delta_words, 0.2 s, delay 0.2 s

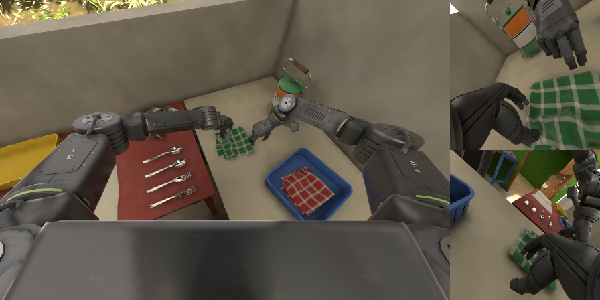R 156 580 381, -1 100 0, -95 -1 -33, 43, tips 13 11 105, 20 67 105, 5 67 105, -8 34 55, -18 32 50. L 4 573 428, 0 100 0, -54 0 -84, 44, tips 13 -11 105, 20 -67 105, 5 -68 105, -8 -33 55, -18 -33 50. Base. Head 0 60. Camera 1432, 0 87 50, 100 0 0

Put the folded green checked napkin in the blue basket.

R left 16 down 1 near 5 tipaway 0 close 1t500500500i500500500m500500500r500500500l500500500 L right 31 down 4 away 18 cw 16 close 1t500499500i500499500m500500500r500500500l500501499 B500500500 E501500
